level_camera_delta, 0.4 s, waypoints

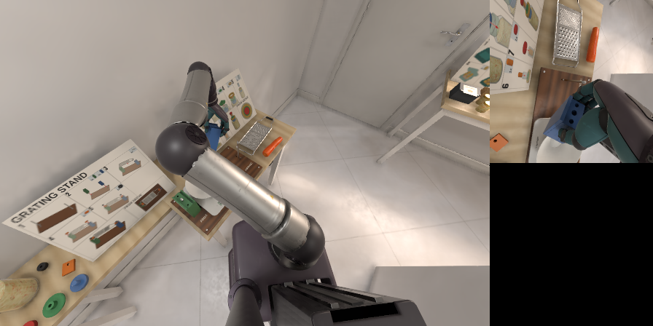R -140 540 510, -39 85 -36, 82 50 29, 40, tips 15 20 124, 21 75 125, 4 75 126, -12 75 121, -28 71 109. Base. Camera 777, 0 85 53, 100 0 0

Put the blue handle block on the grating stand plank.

R545473502509551471486t501528492i500484496m500490497r500496500l500500500
